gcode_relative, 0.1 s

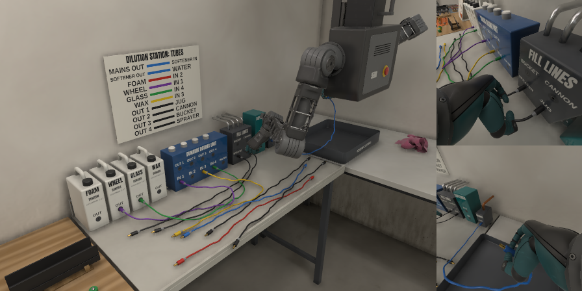R 324 -394 275, -22 41 -89, 97 10 -20, 1, tips 20 36 106, 19 59 108, 6 46 63, -10 44 56. L 434 146 82, 34 -34 -88, -21 -94 28, 11, tips 17 -29 106, 18 -66 108, 7 -44 73, -10 -40 65. Base. Camera -599 1339 789, 68 -62 -39, -68 -73 -3

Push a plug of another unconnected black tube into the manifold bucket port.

T1 G91 G1 X0.0 Y0.0 Z0.0 A0.0 B0.0 C0.0 S0.0
T2 G91 G1 X-9.7 Y-13.0 Z0.2 A0.8 B-0.7 C-3.9 S10.7
